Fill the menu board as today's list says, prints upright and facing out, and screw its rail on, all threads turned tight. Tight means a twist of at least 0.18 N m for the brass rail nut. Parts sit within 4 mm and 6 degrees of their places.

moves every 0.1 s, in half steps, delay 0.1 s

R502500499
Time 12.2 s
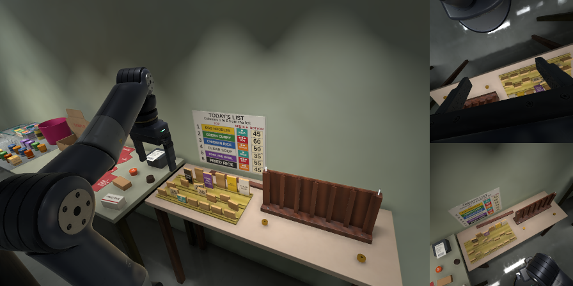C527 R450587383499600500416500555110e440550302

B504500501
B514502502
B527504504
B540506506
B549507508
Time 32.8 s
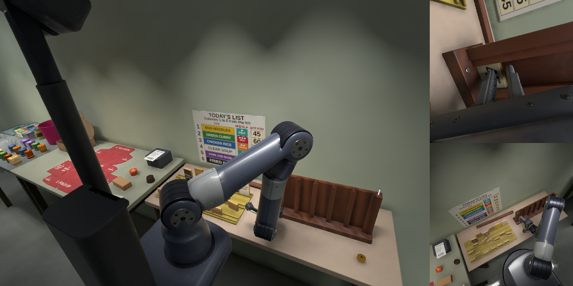C527 R549679437536527589510404525019e548581389

R450490468460484498500
R446494479446474496500
R447498493439468496500
R446498501440462493500
R441498502443456491500
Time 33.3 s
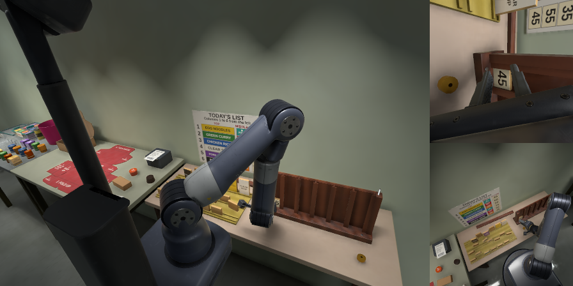C527 R537678432521558579501419559032e536560389

R441498505449450489500
R442496507453446488500
R442494509458440484500
R443494514465438484500
R443494518471434485500
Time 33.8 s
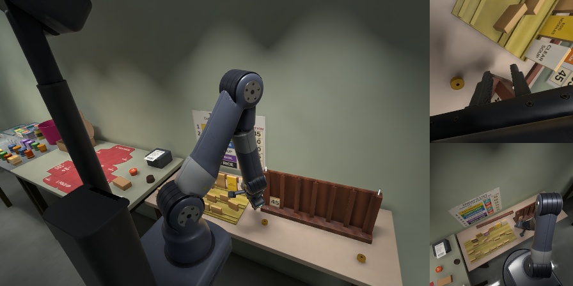C527 R521677434499587548458456579032e513541400

R443494521475430484500
R441494522479430483500
R441494525484426482500
R444494528488424481500
R445494530491424482500
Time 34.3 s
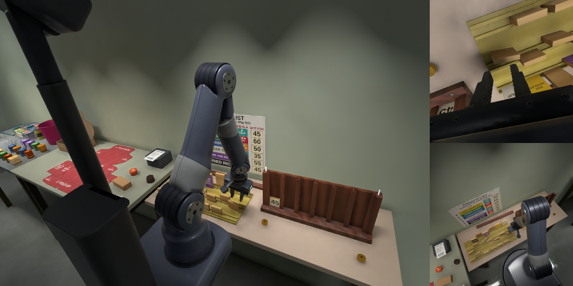C527 R506675441491597524411481542032e497537409

R446494531492424483500
R446494531492424483500
R447496533493424485500
R447498533493426488500
R450500531491426489500
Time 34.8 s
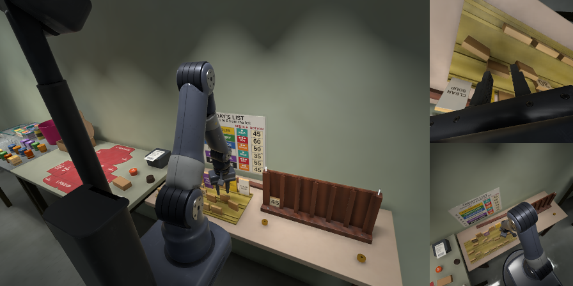C527 R491674450495599511404498472032e483536416

R452502529491428489500
R458506527492438493500
R464510522494450495500
R478514514495466496500
R488514507497480500500
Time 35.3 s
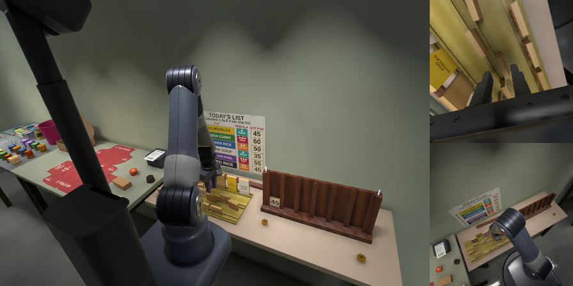C527 R478675458499600501437501422032e473539423

R494510502500490500500
hold
hold
hold
hold
hold
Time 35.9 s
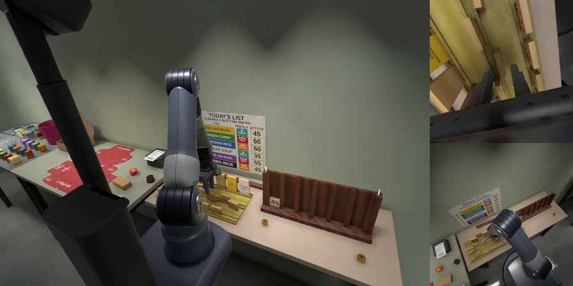C527 R477678459500600500445500416032e472541425

hold
R503498500
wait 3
R500510497500502500490
R500522497500504500500
R502530499500504500500
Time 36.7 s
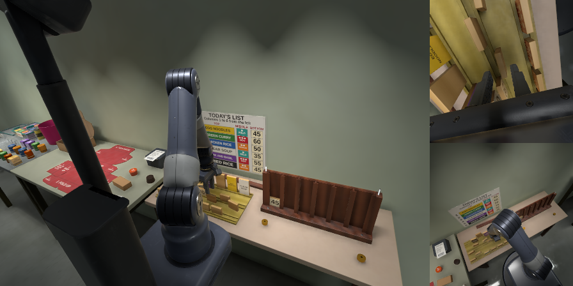C527 R477678459500600500445500417032e472541426

R502534499
R502530499500502500500
R502524499
R500514500
hold
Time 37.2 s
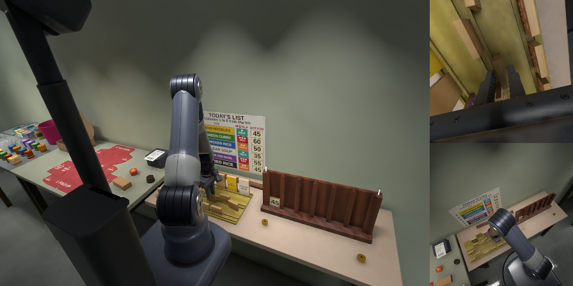C527 R477687459500600500442500418022e473547433

hold
R500498497500500500478
hold
hold
hold
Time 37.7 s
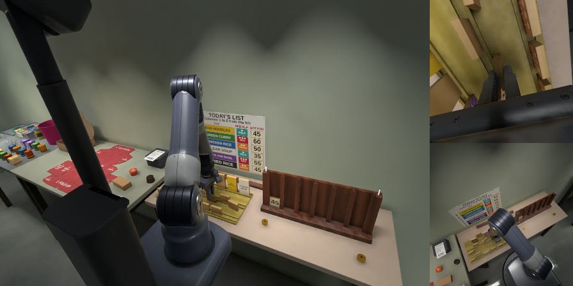C527 R477687459500600500442500418011e473547433

hold
hold
R502484499
R502464499
R508440494500508500500
R517424487500518500500
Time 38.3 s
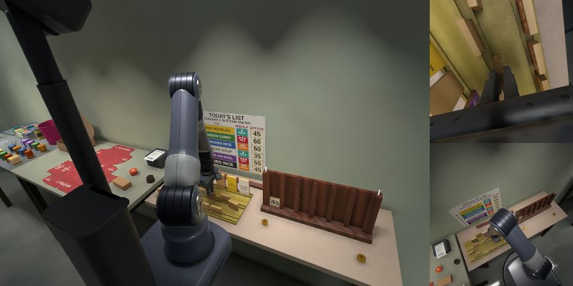C527 R477682459500600500442500419010e473545430

R538424474500538500500
R556432462500560500500
R567442456500572500500
R569452455500574500500
R569456455500574500500
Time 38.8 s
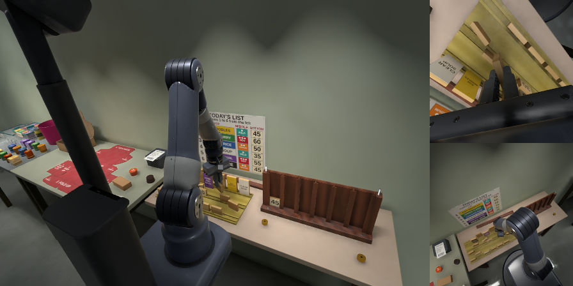C527 R490664451500600500411500455010e477532411

R569456455500574500500
R571454455500574500500
R571454455499574498500
R568456458499574498500
R570458459500574500500
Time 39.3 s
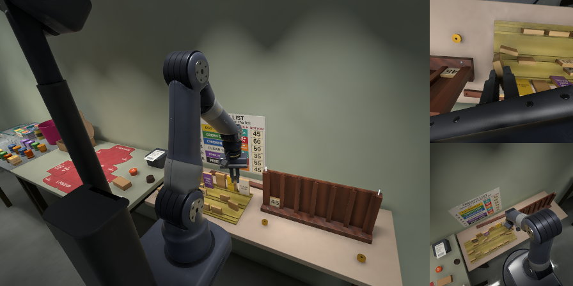C527 R511650438500600500405500530010e481526393

R571460461500576500500
R572460462499576498500
R571462468499574498500
R572466472500574500500
R573468477500576500500
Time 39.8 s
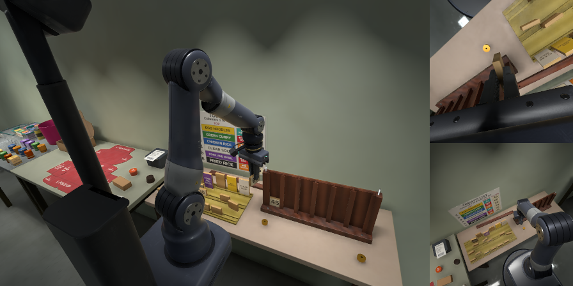C527 R528641429500600500441500581010e482524387

R571472481499574498500
R570474486499574498500
R572478492502574499500
R574486501502574499500
R573492510500572500500
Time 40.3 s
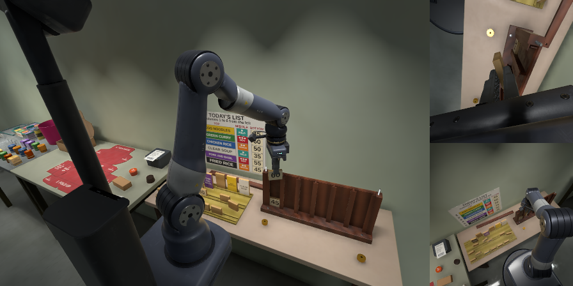C527 R548634426500600500508500600010e489526386

R563498517499562498500
R551502521500550497500
R537504519502528499500
R525504513
R512502506
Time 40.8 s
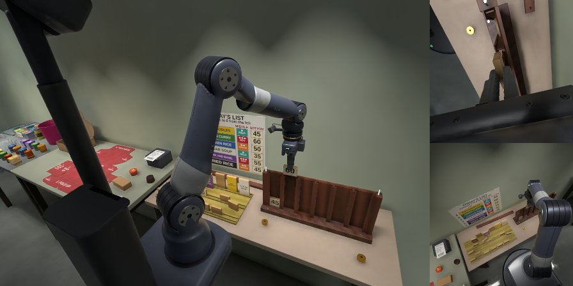C527 R562634430500600500550500587010e500531392

R501498502500500500500
hold
hold
R499500498
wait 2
R497500500
hold
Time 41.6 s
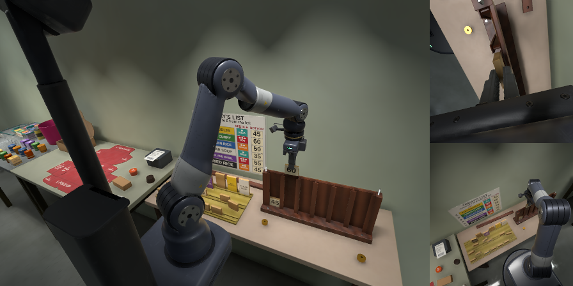C527 R563634431500600500550500587010e501532392

hold
hold
R500514497500500500507
R500528497
R500534500
R500530500
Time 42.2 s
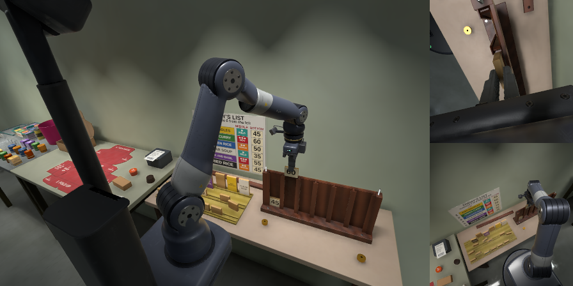C527 R563638431500600500550500587010e503533393

R501526502502500499500
R502520503503500498500
R503510508512500493500
R506500511523500487500
R508496514531500481500
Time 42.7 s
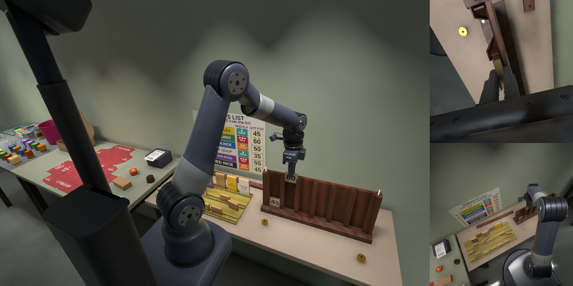C527 R563644431501600503550497587011e505534394

R507496515537498479507
R507494515539498478500
R507494515539498478510
R507494515539498478503
R500496507538500481497
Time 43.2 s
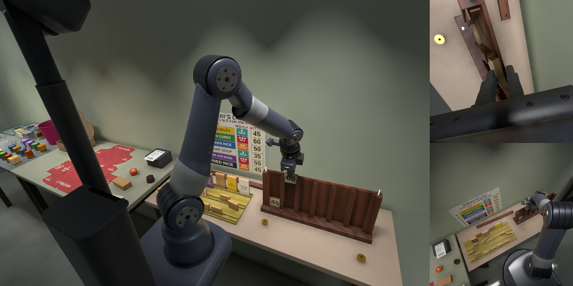C527 R564644433518593531546464581024e499530387

R502496509535500480500
R502496509532500483500
R499498508532496483497
R499498508535492483500
R500496510537490482497
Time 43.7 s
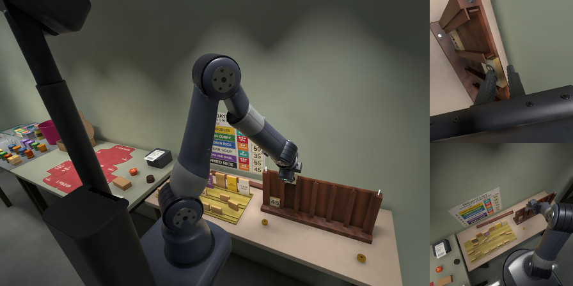C527 R564643432532576557537435566020e499529382

R500498510537490482500
R501496512537490482500
R501496512538490484500
R503498510536490485500
R505498509533490484500
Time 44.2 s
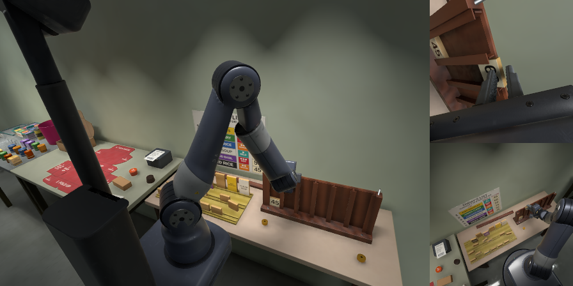C527 R563642431537549579521413544018e511535379

R506498511530492487500
R506498511524494489500
hold
hold
R506506511503498498500
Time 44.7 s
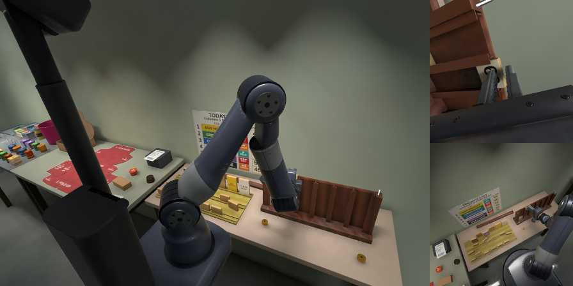C527 R563642430536528589511404525017e524543376

R506516511
R506534511
R507546512
R507556512
R507562512
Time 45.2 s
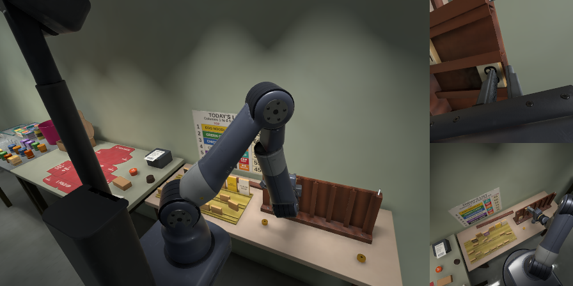C527 R563649430536527590510404525017e530549377

R507568512
R505568514
R505568514
R507566512
R507562512
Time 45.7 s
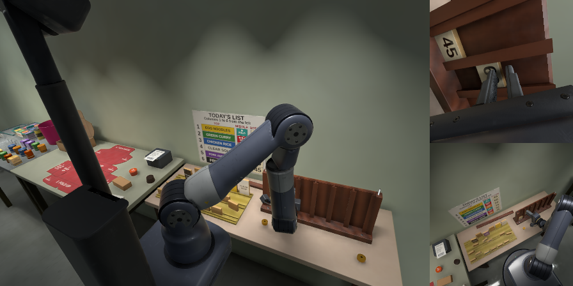C527 R563666430536527590510404525017e542565378

R507554512
R505542514
R505530514
R507516512
hold
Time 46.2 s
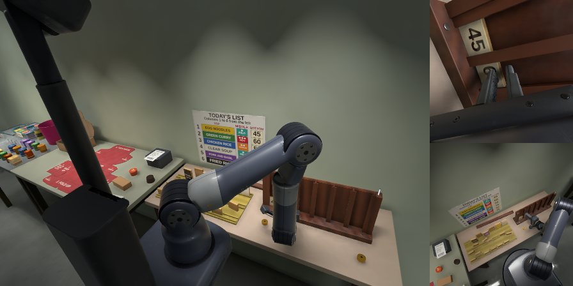C527 R563678430536527589510404525017e548578379

hold
R499498498
R486494485499498498504
R459492476484492499500
R438492475464484500500
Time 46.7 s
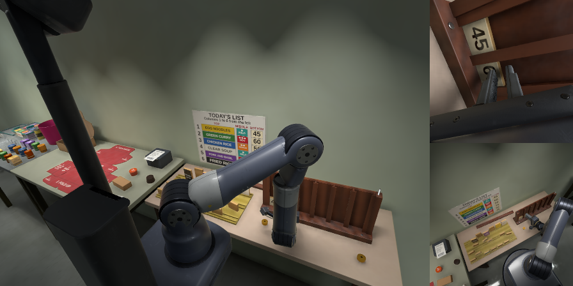C527 R561679429535527590510404525020e549578377

R427494490452474499500
R423498508446466499500
R418498518444460500500
R415498517446456499500
R415496520453452498500
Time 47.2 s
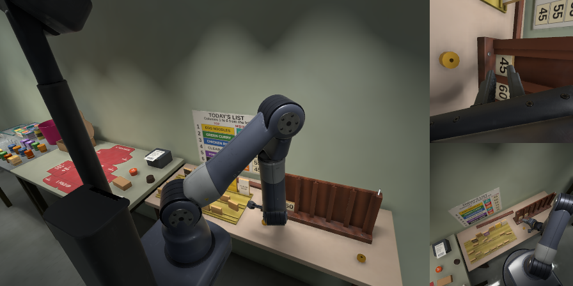C527 R542678428514563576498423564021e535556383

R411494523456448499500
R410494524462444496500
R408492528468442497500
R402492533474438495500
R401492538480436493500
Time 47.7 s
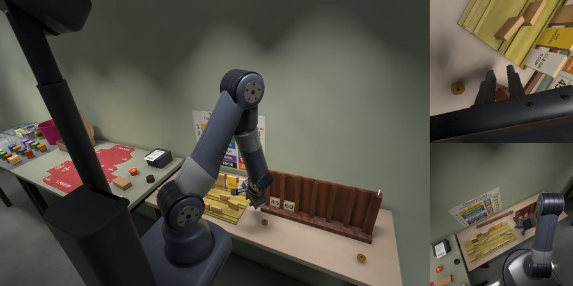C527 R518676435485588546459452577021e513541399

R402492543485436491500
R404492546491436489500
R407492549498438484500
R410492554503440480500
R411492558506440478500
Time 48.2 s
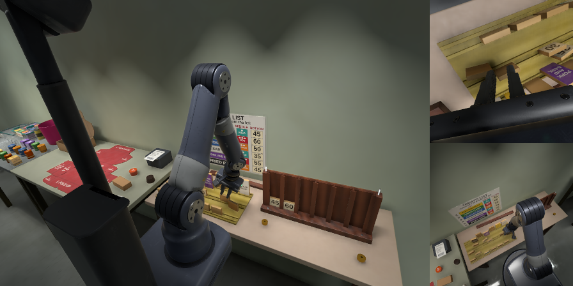C527 R492674447476594522416468544021e493537413

R412494560507440477500
R414494559507440477500
R414494559505440476500
R415494560502440476500
R416494562502438476500
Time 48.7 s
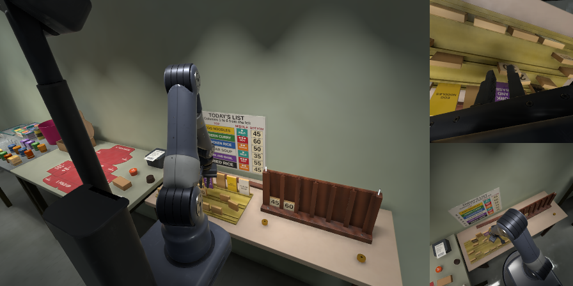C527 R466673465488598515402491484021e467538422

R418496563500438477500
R420498564499440478500
R429504565495444481500
R438510563495450484500
R454516558496458488500
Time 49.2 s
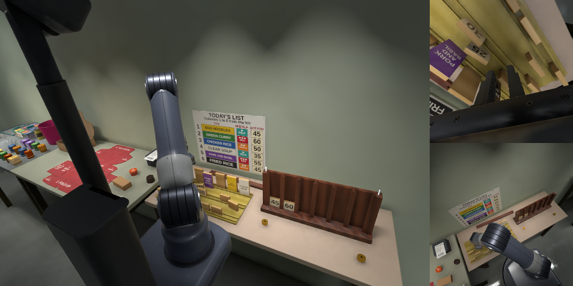C527 R446673481501599510422507438021e454543428

R474518548498470491500
R491518535499484496500
R500516523500494497500
R505508509500498500500
hold
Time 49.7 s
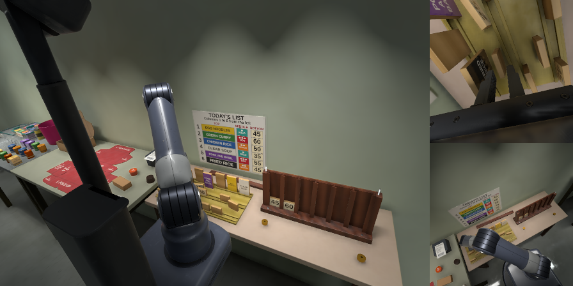C527 R439678493506599508440510421021e448552436

R502498499
hold
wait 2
R502496499
hold
hold
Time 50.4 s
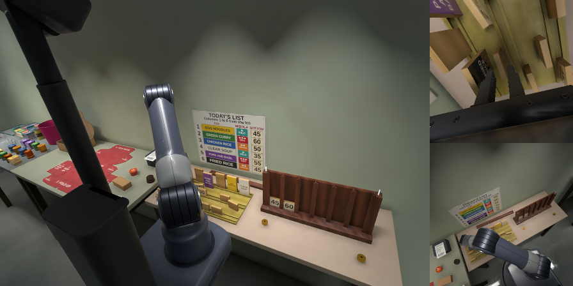C527 R439678493506599508440510420021e448553437

hold
R502510499500498500500
R503524500
R504530502
R504532502
R503528500502498499500
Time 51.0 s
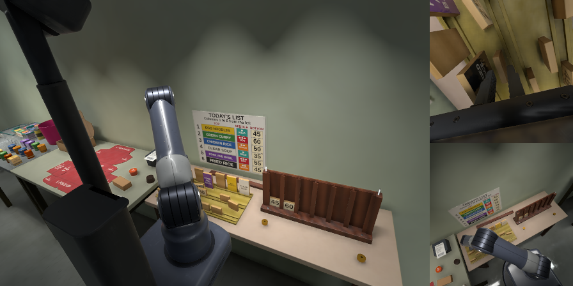C527 R440683494506599508441510420021e448555439

R503524500
R502514499500500500500
hold
hold
R502498499500500500479
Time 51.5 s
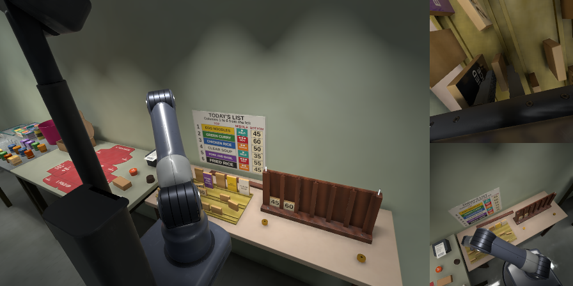C527 R440687494506599508441510420021e447559442

hold
hold
hold
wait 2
R499482496
R497464492
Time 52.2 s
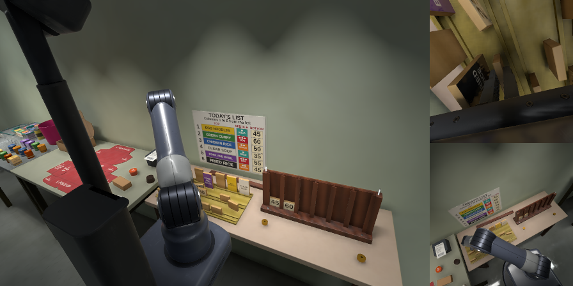C527 R440687494506599508441510420010e447559442

R499440483501506502500
R507426470501514502500
R533426457501536504500
R558438448500558507500
R576446444500568507500
